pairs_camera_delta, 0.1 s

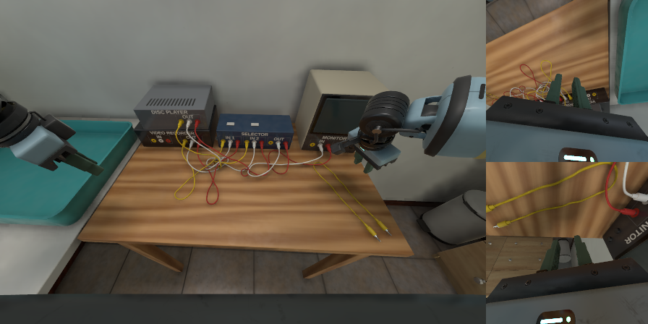R 369 8 497, 38 51 78, -31 -72 62, 29. L -336 10 361, 15 48 86, -82 -43 38, 21. Base. Head 0 49. Camera 482, 0 -66 -75

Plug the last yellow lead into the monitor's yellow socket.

R: position x=+10 y=+31 z=-26 rotation rx=-0.5 ry=+15.5 rz=+17.7 | L: position x=+0 y=+0 z=+0 | base forward=+0 left=+0 turn_left=+0.0
